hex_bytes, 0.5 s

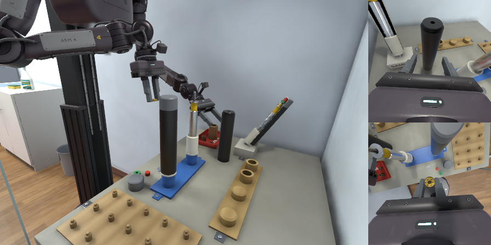R -102 137 621, 16 98 -13, -65 0 -76, 24. L 145 263 757, 57 50 -66, -76 0 -65, 66. Base. Camera 420, 1 34 94, 100 -3 0

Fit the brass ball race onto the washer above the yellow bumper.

B2D3E56447ED67F8A9FFF7FD7F8802800800800667800800800
